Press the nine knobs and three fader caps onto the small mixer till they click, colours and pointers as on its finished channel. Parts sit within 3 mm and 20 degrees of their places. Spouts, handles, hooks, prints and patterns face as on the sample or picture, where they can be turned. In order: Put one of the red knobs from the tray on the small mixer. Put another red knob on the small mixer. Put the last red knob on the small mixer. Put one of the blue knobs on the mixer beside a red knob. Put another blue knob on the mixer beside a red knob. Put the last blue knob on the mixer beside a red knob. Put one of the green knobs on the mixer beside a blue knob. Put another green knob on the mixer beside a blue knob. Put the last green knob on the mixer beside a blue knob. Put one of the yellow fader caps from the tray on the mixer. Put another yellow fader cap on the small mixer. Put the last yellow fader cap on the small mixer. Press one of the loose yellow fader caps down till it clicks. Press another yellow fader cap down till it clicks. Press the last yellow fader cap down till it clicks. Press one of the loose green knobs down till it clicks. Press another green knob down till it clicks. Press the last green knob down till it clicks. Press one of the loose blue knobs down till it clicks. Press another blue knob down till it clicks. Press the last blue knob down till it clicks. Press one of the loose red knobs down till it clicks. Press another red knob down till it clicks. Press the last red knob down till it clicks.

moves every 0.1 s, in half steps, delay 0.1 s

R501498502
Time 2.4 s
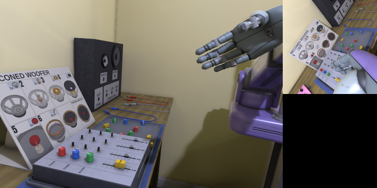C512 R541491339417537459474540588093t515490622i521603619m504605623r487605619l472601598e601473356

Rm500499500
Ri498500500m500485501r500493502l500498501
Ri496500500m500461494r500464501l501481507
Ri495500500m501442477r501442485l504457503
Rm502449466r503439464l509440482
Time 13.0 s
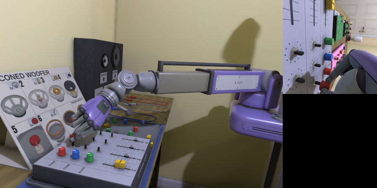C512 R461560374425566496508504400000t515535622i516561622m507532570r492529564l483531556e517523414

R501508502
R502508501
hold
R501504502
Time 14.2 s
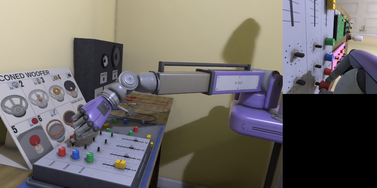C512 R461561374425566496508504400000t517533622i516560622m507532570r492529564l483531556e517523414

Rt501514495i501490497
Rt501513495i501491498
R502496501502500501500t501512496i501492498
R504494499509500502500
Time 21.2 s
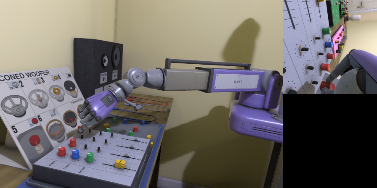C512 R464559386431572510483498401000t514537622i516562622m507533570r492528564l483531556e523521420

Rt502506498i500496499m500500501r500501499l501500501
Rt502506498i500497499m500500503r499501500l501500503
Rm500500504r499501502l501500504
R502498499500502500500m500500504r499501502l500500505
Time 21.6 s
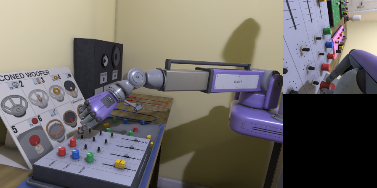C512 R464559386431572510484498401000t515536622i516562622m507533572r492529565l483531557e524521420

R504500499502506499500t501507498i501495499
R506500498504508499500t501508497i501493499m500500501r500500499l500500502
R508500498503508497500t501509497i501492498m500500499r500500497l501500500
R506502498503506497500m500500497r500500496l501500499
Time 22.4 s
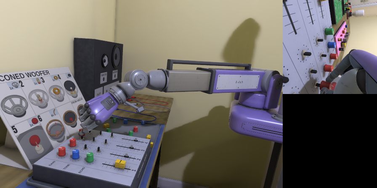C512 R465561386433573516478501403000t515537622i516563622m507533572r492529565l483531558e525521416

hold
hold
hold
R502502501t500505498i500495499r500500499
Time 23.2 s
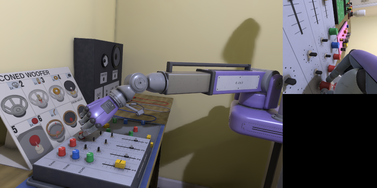C512 R465563386433573516478501403000t515535623i516564622m507533571r492529566l483531558e525523416

R501496502t501499499i500502500l501500500
R501490502t501495499i500505500m500500501r500500501l501500501
R503482503500502500500t500489500i499508501m500501503r500501506l500500507
R512468513500512500500t500491500m500500508r499501507l500500505
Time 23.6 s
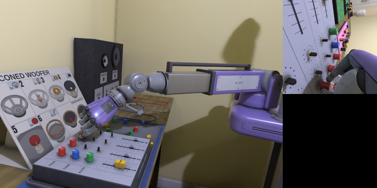C512 R465562386433573516478501403003t516532622i516567622m507533571r492529566l483531558e525522416

R526460526501522502500i500503500m500500509l500501508
R541468543501536502500t500499500m499502510r499501503
R552484554501548502500i500498500r500501503l500501504
R557496563502554501500m499503505r500501503
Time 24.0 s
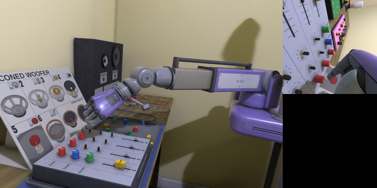C512 R471556392437572528461501408013t515525622i515572623m506534582r491531574l482532566e535518416

R557502565502556501500m500501503l500501502
R557504563502556501500m500501502r500500502l500501502
R557508565502556501500
R555510566502556501500r500500501l500500502
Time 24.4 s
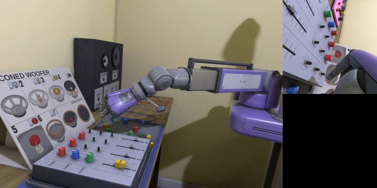C512 R483557405451572550429501429013t515525622i515570623m506536586r491531577l482533568e548519415

R555512566502556501500l500500502
R555514564504556501500
R555520566504556499500
R553530566504556499500
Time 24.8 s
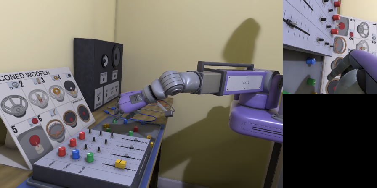C512 R494560419473571565408501461014t515525622i515570623m506536586r491532578l482532570e554522413

R550536563504552499500
R540540549504542499500
R527540532502528499500
R513530517501514498500
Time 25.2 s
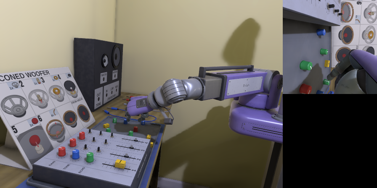C512 R504567430495570572400501492014t515525622i515570623m506536586r491532578l482532570e555528413

R506516507499506498500
hold
hold
R501500502
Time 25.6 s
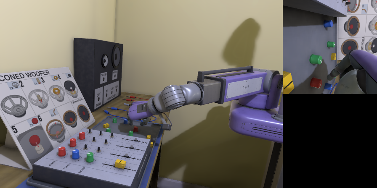C512 R505570432498570572400502496014t515525622i515570623m506536586r491532578l482532570e555530413

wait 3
R501510502t500502500i500495500
R501522502t500505500i501492499
R501526502t500508500
R502522499t500510500
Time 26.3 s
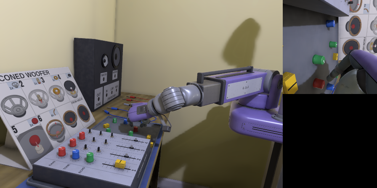C512 R505573432499570572400502496008t515528622i516564623m506536586r491532578l482532570e555533413

R502512499t500504500i499500500
Rt499499500i499503501
Rt501505498i501497500m500500499r500499499
Rt502515495i502487497m500498496r500499496l501499497
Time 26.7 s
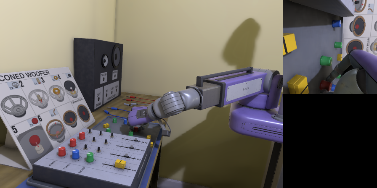C512 R505576432498570572400502496003t515532622i515565623m506536586r491532578l482532570e555534413

R501498502t502521492i503481495l502499496
Rm500498496r500499496
R501494502i503481495m501498496r500499496l502500496
R500484500500498500500m501499496r500499496l501499496
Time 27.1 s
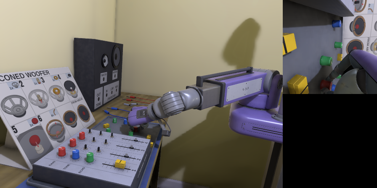C512 R505576432498570572400502496000t515536621i516563622m506534582r491530574l483531566e555534413

R497464497500488500500t503518493m500499496r500499496l501499496
R492446492500476500500i502483495m500499496r500499496l500499496
R486444485500460500500i502485495m500499496r500499496
R478452479501448502500t504518493i501487496m500499496r500499496l500500497
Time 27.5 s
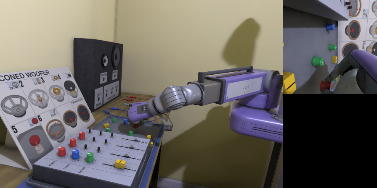C512 R504568430491570571401502485000t514535622i517560622m507533577r492529570l483530560e557527416

R475464478501440502500t504516494i501489497m500499496r500499496
R475470478499438502500t504514495i501491498m500500496r500500496l501501498
R475478478498438501500
R473482478498438501500t503518493i502485496m500501498r500500497
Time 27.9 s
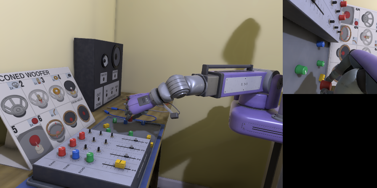C512 R498561425463569562415502447000t515535622i516562622m507532572r492528566l483531557e560522425

R474486480498438501500t503519492r500500497
R474488482498438501500i502484495m500500499
R472490481498438501500
R470490481496438501500
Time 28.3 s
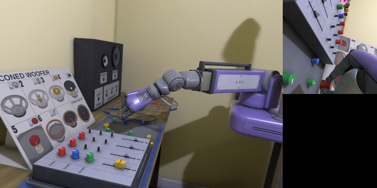C512 R492559419441570541445502417000t516536622i516562622m507533570r492528565l484531556e556520435

R468492482496438501500i503483495l500500501
R468492482496438501500i503482495
R470494481498438501500t502519492
R469494479498438501500
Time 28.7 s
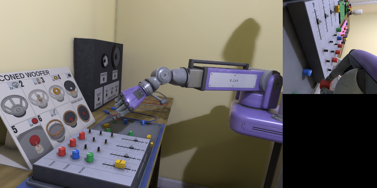C512 R485557414429570512484501401000t516536622i517562622m507532570r492528564l483531556e544519445

R468494480498438501500
R466496480496438499500
R466498480498436499500
R466500480498438499500
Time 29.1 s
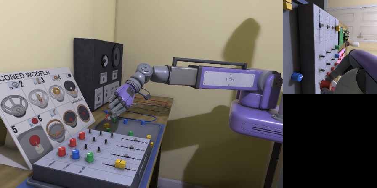C512 R478556409431569481526500403000t515536622i517562622m507532570r492528564l483531556e525519450

R466500480498438499500
R466500480498438499500
R466502480499438498500
R465504478499440498500
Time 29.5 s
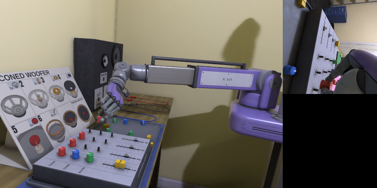C512 R472557404445569454563499423000t515536622i517562622m507532570r492528564l483531556e502519451

R468506480499446498500
R473508485499456498500
R485508492500472500500
R495506497500488500500
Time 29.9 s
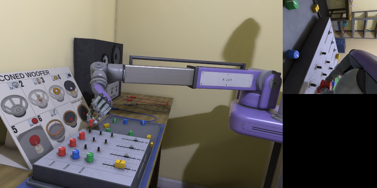C512 R466558399464569438586498449000t515536622i517562622m507532570r492528564l483531556e483521447

R502504499
Rt504519492
hold
hold
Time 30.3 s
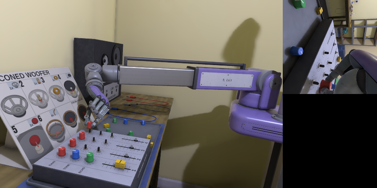C512 R466559399466569437587498451000t516536622i517562622m507532570r492528564l483531556e482522446

R504498501501514496500
R504502499500526494500
R506504498501522496500
R504506501
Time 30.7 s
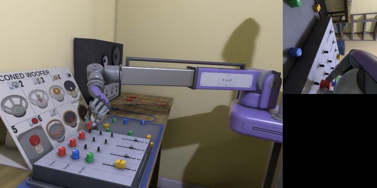C512 R466560399461571441581496442000t516536622i517562622m507532570r492528564l483531556e487523447

R502506501
R501508502
hold
R502500501
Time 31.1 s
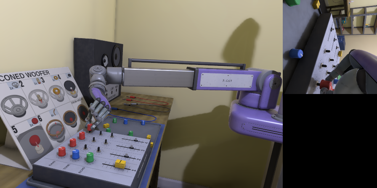C512 R466562399461571442580496441000t516536622i517562622m507532570r492528564l483531556e487524447

hold
hold
hold
R502504501t502510497i501491498r500500499
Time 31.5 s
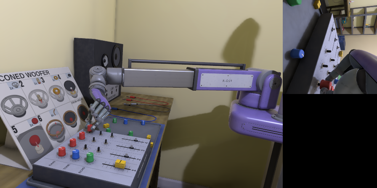C512 R466562399460571442580496441000t516536622i517562622m507532570r492528564l483531556e487524447

R502508501t500499500i500499500r500500499l501500500
R502508501i500501500r500500499l500500499
Rr499500500l499500500
Rt500500499i500501500r499500500l500500501
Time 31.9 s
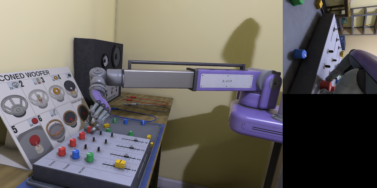C512 R466564399460571442581496441000t516534622i516564623m507532570r492528564l483531556e487526447

R500496500i500501500r500500501
R500492500t500495500i499505501m500500501
R502482501t500491500i499509500m500500503r500501505l500500502
R510460508499504502500i499507500m500502511r500501505l500500507
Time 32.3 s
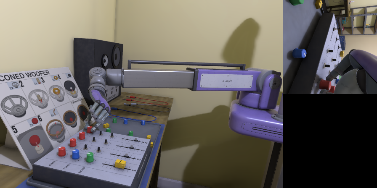C512 R466563399461571442580496441006t516529622i516568623m507532571r492528566l483531557e487524447

R523444515499506504500i499502500m500501508l500501511
R543462530500514506500m500500508r499502508l499501508
R559500542500520508500m500501506r500501503l500500503
R560540544498520509500r500501503l500501502
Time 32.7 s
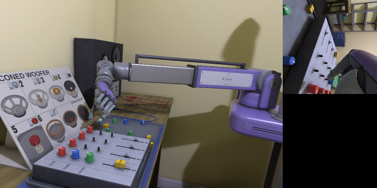C512 R473557404453569445575499434012t515525622i515571623m507533582r491530575l482531566e499519452

R547564535500514508500r500501503l500501502
R527564522499508504500m499501502
R513548511501504502500m499501502l500500504
R505528505m500501502l500500503
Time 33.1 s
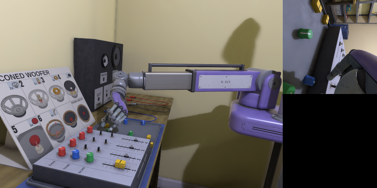C512 R479568409446567449570501429013t515524622i515570623m506535585r492531577l482532568e510530457

R502514501m500502501
Rm500501501
hold
R502498501
hold
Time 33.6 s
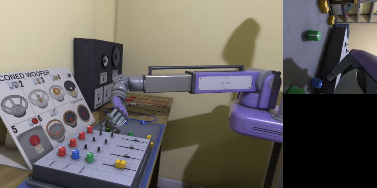C512 R479571409446567449570502428014t515524622i515570623m506536587r492531578l482532570e510531457

hold
R502510499t499503501i500495500
R502522499t500506500i501494499
R502524499t500509500i501494499
R502520501t500505500
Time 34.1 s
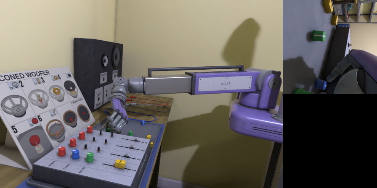C512 R479574409446567449570502429006t515530622i516564622m506536587r492531578l482532570e510534456

Rt500504500i500497500
Rt499504500i500496500
R501498502t500501500i500502501
Rt501508497i501498499m500500498r500499498l501500499
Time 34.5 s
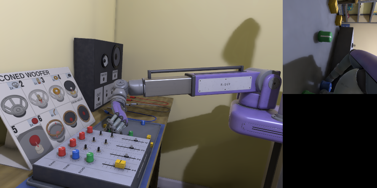C512 R479576409446567449570502429002t515533622i516563622m506536587r492531578l482532570e510536457

Rt502515494i502490497m500498496r500499496l501499496
Rt502518493i502485496m500498496l502499496
R502492499t502515494i502485496m500498496r500499496l502499496
R502484501i502484496m500498496r500499496l502500496
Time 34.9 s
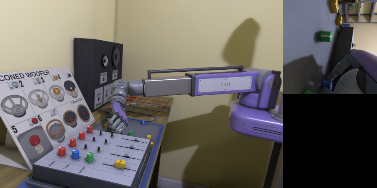C512 R479576409446567449570502428000t515537621i516564622m506534583r492530574l483531566e510536457

R502462501m500498496r500499496l501499496
R502440501m500499496r500499496l501499496
R501414496500504500500m501499496r500499496l500499496
R499400490498512501500m501499496r500499496
